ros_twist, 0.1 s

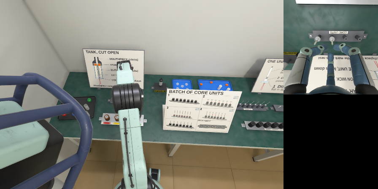R 542 110 110, -1 0 -100, 49 87 -1, 20, tips 0 -18 147, 16 9 146, -15 9 147. Base. Camera -38 -29 996, 54 4 -84, 6 -100 -2

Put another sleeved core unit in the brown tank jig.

twist: {linear: {x: -0.015, y: 0.016, z: -0.010}, angular: {x: 0.00, y: 0.00, z: 0.00}}
gripper: {position: 0.020}
thumb: {thumb_x: 0.000, thumb_y: 0.000, thumb_z: 0.000}
index: {index_x: 0.000, index_y: 0.000, index_z: 0.000}
middle: {middle_x: 0.000, middle_y: 0.000, middle_z: 0.000}
cmd_vel: {linear: {x: 0.000, y: 0.000}, angular: {z: 0.00}}
